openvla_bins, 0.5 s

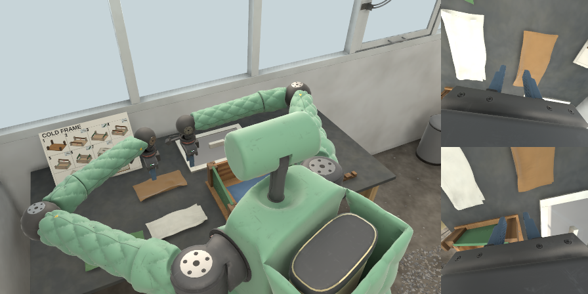R -139 66 1603, 3 77 64, -40 -58 71, 36. L -302 121 1546, 2 77 64, -39 -58 71, 37. Base. Camera 1235, -3 -77 -63

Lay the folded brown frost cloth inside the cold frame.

99 178 175 140 116 125 83 99 178 173 139 116 125 85 128 128 128
